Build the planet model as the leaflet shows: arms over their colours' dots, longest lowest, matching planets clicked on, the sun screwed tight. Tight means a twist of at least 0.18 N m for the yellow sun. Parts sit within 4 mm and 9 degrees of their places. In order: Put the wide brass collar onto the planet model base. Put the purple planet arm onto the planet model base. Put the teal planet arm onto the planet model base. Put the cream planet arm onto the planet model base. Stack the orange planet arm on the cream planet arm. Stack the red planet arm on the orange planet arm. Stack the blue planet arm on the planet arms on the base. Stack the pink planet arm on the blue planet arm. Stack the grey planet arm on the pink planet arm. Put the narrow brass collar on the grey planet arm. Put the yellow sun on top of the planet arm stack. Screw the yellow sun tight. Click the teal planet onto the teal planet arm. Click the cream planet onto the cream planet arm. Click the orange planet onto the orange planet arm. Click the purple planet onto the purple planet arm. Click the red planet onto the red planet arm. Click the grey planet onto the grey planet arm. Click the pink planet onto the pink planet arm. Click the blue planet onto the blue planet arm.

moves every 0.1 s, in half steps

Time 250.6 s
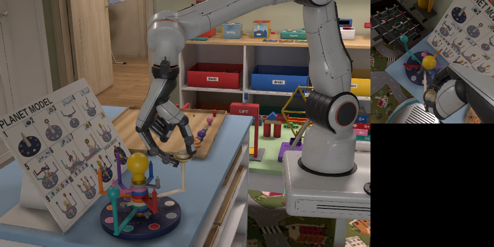C520 R495614515554584492417554513026t521540676i533587678m509588677r486561580l469560573e581519561

R506492502
Rt501514497i499492497m499494497
hold
R503496502
hold
Rt501511498i498489497
R503494502
R503492502
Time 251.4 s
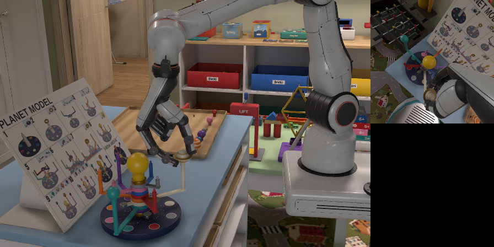C520 R495614515554584492417554513025t521543676i534589678m508590678r486561580l469560573e581519561

R503492502
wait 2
Rt500505498i499494498m500496498
Rt500499500i500499500m500499500
Ri500501500m500501500
Rt500498500i500501500m500501500
Rt500498500i499501499m500502499
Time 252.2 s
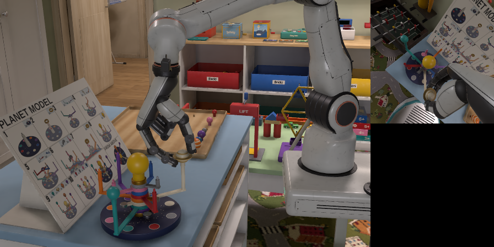C520 R495613515554584492417554513029t521542676i535593679m508593679r486561580l469560573e581519561

Rt500497500i499501499m500502499
Rt500492500i499508499m500508499r500500504l501497503
Rt500493500i499508499r500498505l500498504
Rm500504500r500496506l501497508
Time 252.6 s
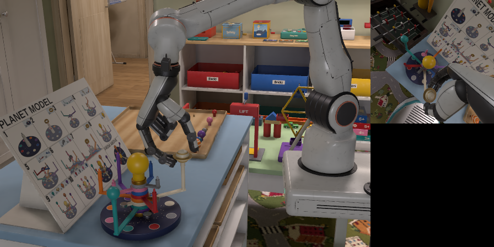C520 R495613515554584492417554513045t521534676i534601678m508600677r486559584l469557576e581519561

Ri500500501r500498508l500499505
Ri500498500
Ri500498500r500501505l501500502
R496494502r500500503l501500502
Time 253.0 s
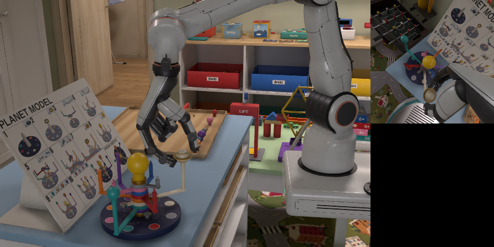C520 R495613515554584492417554513045t521533676i533600678m508600678r486558591l469556581e581519561

R488486504l501500502
R479478505r500499502l500500502
R479474505r500500501
R485478504l500499502
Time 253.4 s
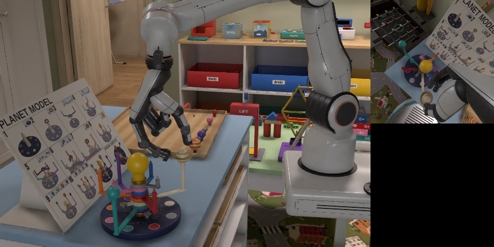C520 R491609515554584492417554513045t521533676i533600678m508600678r486557594l469556584e579520560

R495488504l501499501
hold
hold
R506504526499494504500t500498500i500502500m501501500
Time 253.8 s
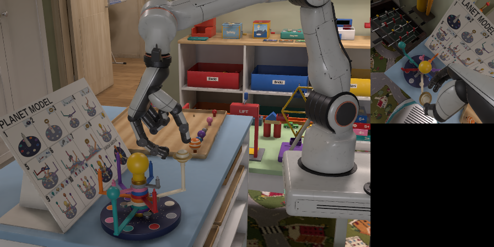C520 R490608516553584492417554512045t521533676i533600678m508600678r486557594l470555584e578520560

R511510554500488510500
R517514577501482516500i500501500
R519518588501480520500
R522520595501478520500
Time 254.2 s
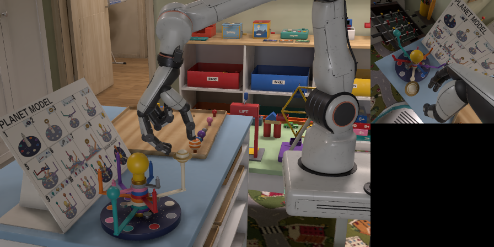C520 R493612533544590499410544500048t521531676i533601678m509601678r486557594l470555584e589517566

R521520597499478519500
R521520597499478519500
R521522597498478520500
R522522595498478520500
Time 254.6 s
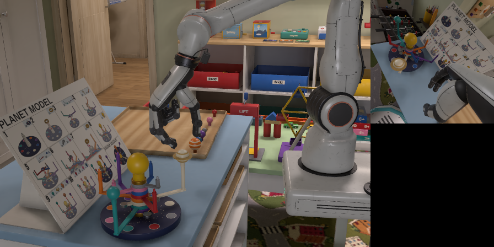C520 R497618555530595504406530483048t521531676i533601678m509601678r486557594l470555584e604516570

R521522597499478519500
R519520596498478518500
R520520594498480518500
R520522594496480517500
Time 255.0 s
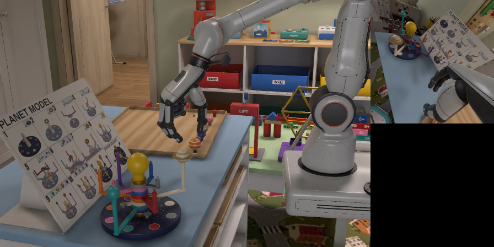C520 R500622573518598505407518469048t521531676i533601678m509601678r486557594l470555584e613517568

R518522590496480517500
R518522590496480517500
R519522588494480515500
R517520577496482512500
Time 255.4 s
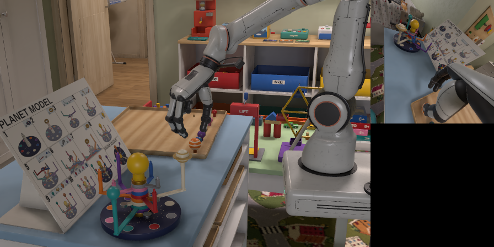C520 R504627594502600501412502453048t521531676i533601678m509601678r486557594l470555584e609516566

R511516558497486508500
R506508533498492503500
R504502512500496500500
hold
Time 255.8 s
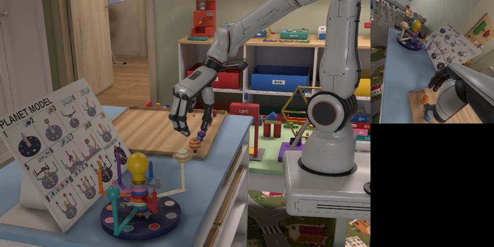C520 R505629600499600499414499448048t521531676i533601678m509601678r486557594l470555584e604516569

hold
R500500500
hold
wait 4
R501500498
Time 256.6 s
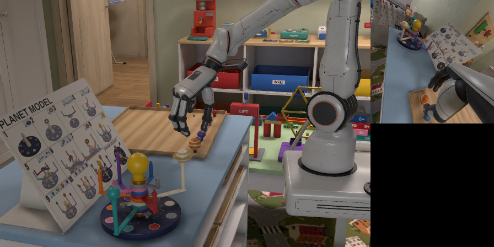C520 R505629600500600500414500448048t521531676i533601678m509601678r486557594l470555584e604516569

hold
R500500500
hold
hold
R500524500
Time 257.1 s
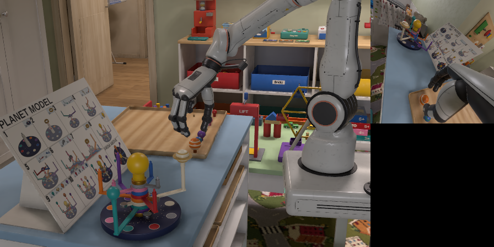C520 R505630600500600500414499448048t521531676i533601678m509601678r486557594l470555584e604516569

R500546500
R503550499
R503540499
R502522501
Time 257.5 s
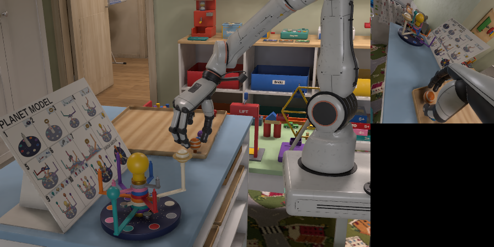C520 R505640600500600499414500448048t521531676i533601678m509601678r486557594l470555584e599516573

R500506500
hold
hold
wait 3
Rt501504500i500496500m500496500
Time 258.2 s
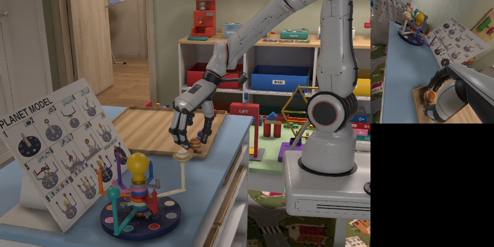C520 R505640600500600500414500448048t521532676i533601678m509601678r486557594l470555584e598516573

hold
Rt500504500i500496500m500496500
Rt500503500i500496500m500496500
Rt500503500i500496500m500496500
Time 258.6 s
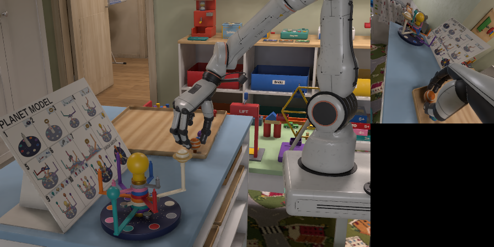C520 R505640600500600500414500448037t521536676i533595678m509595678r486557594l470555584e598516573

Rt500503500i500496500m500496500
Rt500503500i500496500m500496500
Rt500498500i500499500m499500500
Rt500505499i500499499m499499499r500500499l500500499
